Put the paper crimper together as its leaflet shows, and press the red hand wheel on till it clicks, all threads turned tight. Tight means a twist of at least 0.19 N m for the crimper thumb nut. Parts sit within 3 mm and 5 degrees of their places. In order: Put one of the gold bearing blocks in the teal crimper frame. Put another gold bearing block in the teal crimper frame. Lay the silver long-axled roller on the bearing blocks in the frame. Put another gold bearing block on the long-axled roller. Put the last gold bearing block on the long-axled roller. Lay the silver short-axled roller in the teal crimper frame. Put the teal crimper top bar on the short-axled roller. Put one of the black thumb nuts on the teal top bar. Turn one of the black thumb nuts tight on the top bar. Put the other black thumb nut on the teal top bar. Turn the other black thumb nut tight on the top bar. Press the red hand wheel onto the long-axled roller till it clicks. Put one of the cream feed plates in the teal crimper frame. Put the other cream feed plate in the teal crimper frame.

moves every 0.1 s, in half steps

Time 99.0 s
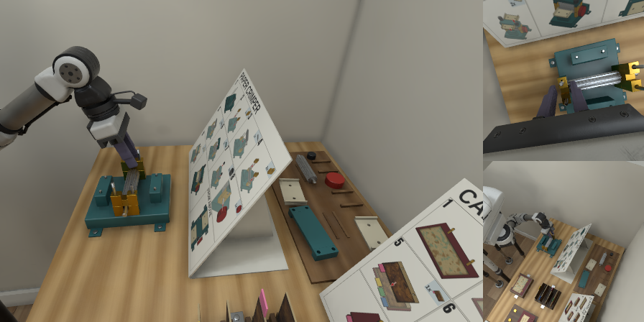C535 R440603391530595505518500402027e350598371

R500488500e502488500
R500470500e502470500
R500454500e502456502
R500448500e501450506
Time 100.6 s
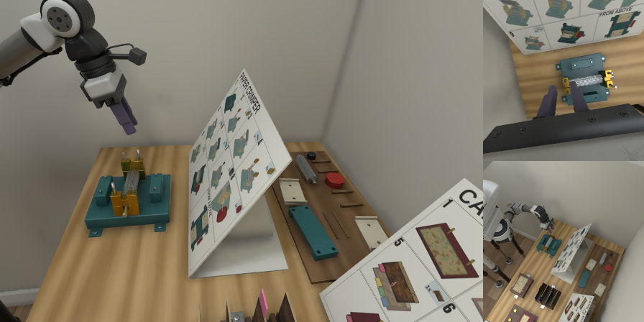C535 R444579392529595507524500403030e348566382

R605426517498456502500e580350604
R619438518498450500500e604368589
R624444521500448500500e626386574
R622446521500446500504
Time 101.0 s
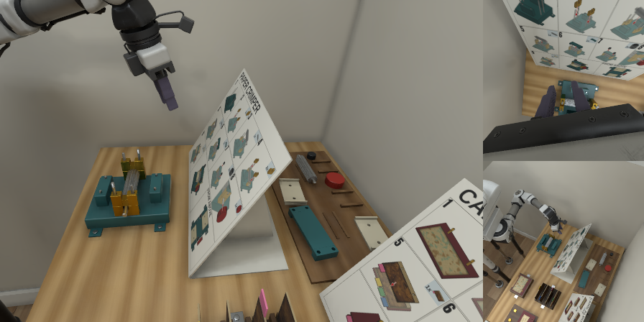C535 R467565396524596515555500416031e368538401

R624446521500446500500
R622448521500446502500e637402520
R622448521500448502500e634402504
R622448521500446500504e638420490
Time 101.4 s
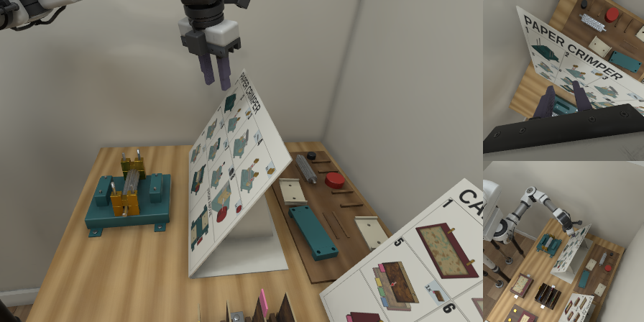C535 R492553399516596523582500443035e397518406

R626460521500446500500
R628472521500444500500
R631492520500444502500
R631508520500444500500
